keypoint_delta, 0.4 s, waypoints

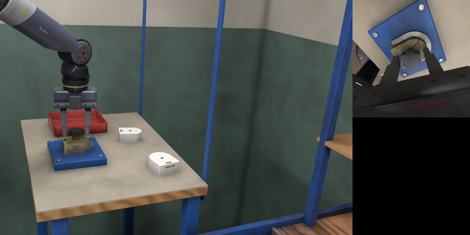R -252 419 1045, 0 100 -1, 98 0 22, 49. Camera 1296, 2 33 94, 100 -7 0

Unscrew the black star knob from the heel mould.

R500500500544500509457500490
